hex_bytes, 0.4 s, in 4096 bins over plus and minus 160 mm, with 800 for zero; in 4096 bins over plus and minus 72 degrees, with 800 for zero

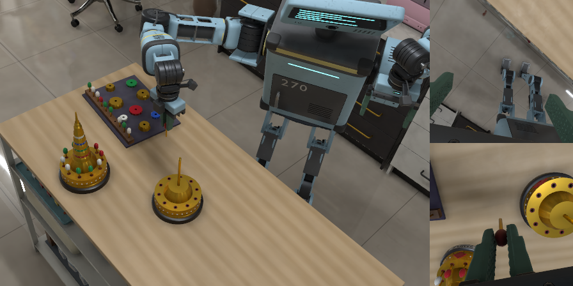R -52 1121 1143, 0 100 0, 70 0 -71, 15. L 560 928 1033, 0 100 0, -94 0 34, 110. Base. Camera 1356, 6 72 69, 100 -9 0

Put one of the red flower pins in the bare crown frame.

798B979468007FD68DFFF800800800800800800000800800800
